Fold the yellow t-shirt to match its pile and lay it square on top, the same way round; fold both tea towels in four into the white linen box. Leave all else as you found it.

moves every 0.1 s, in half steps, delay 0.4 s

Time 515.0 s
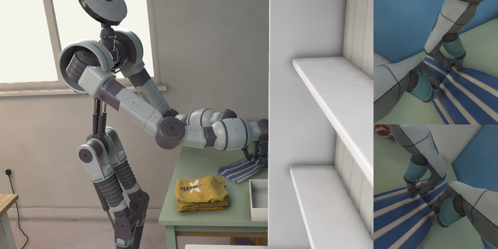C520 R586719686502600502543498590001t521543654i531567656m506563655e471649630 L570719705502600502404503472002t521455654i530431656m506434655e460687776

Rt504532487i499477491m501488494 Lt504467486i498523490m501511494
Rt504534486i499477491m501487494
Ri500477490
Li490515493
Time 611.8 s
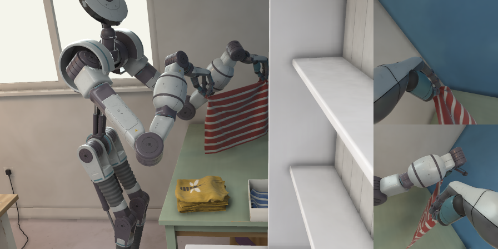C520 R514629709519597514579476556000t521553651i536560653m506565653e451655604 L598629769528594519423533445000t522448652i532433654m505436652e487668774

hold
hold
hold
hold
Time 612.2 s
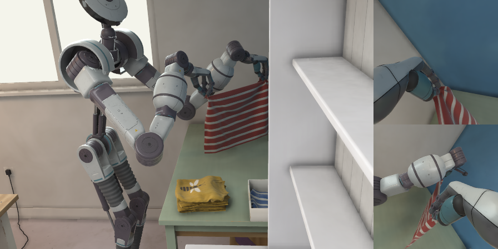C520 R514629709519597514579476556000t521553651i536560653m506565653e451655604 L598629769528594519423533445000t522448652i532433654m505436652e487668774

hold
hold
hold
hold
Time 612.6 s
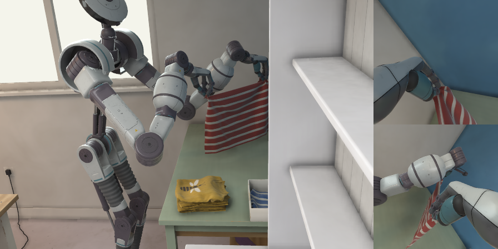C520 R514629709519597514579476556000t521553651i536560653m506565653e451655604 L598629769528594519423533445000t522448652i532433654m505436652e487668774

hold
hold
hold
hold
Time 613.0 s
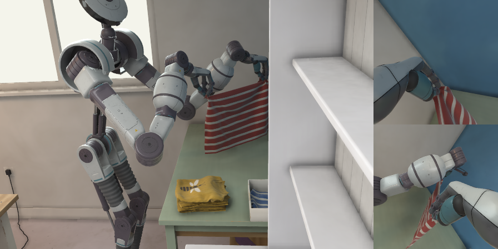C520 R514629709519597514579476556000t521553651i536560653m506565653e451655604 L598629769528594519423533445000t522448652i532433654m505436652e487668774

hold
hold
hold
hold
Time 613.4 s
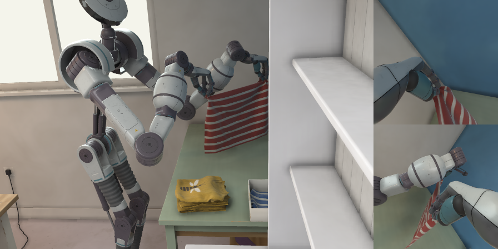C520 R514629709519597514579476556000t521553651i536560653m506565653e451655604 L598629769528594519423533445000t522448652i532433654m505436652e487668774

hold
hold
hold
hold
